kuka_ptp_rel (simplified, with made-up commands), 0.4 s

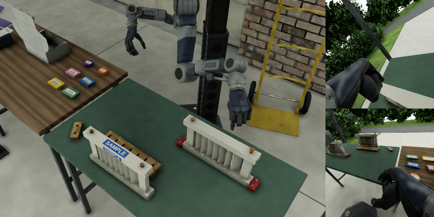R joints 22 -2 -23 103 52 -97 -26, 304 -21 129, -50 41 -76, 64 77 -1, 56, tips 15 11 124, 21 82 126, 4 82 125, -12 83 122, -28 85 109. L joints 89 34 33 93 15 -76 -34, -33 731 251, 6 32 -94, -4 -94 -33, 0, tips 21 -44 80, 18 -48 125, 6 -44 75, -10 -40 66, -22 -38 60. Torso joints 657. Base. Camera 279 1496 1109, -5 -72 -69, -100 8 -2

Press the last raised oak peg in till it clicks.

R: PTP_REL {A1 0.04, A2 0.00, A3 0.04, A4 -0.01, A5 0.03, A6 -0.05, A7 -0.06}
R: GRIP(56.3)
L: PTP_REL {A1 0.01, A2 3.31, A3 1.04, A4 -11.37, A5 -11.59, A6 16.14, A7 7.96}
